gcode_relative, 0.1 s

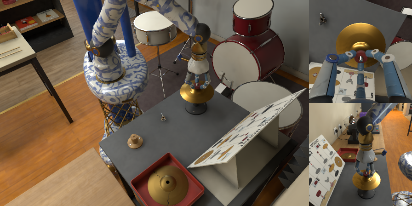R 363 349 151, 0 0 -100, -6 100 0, 28, tips 0 -21 147, 19 12 147, -19 12 147. Base. Camera 1015 -16 824, -67 16 -72, 33 94 -9

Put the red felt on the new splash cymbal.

G91 G1 X-0.1 Y0.1 Z-1.1 A0.0 B0.0 C0.0 S12.8
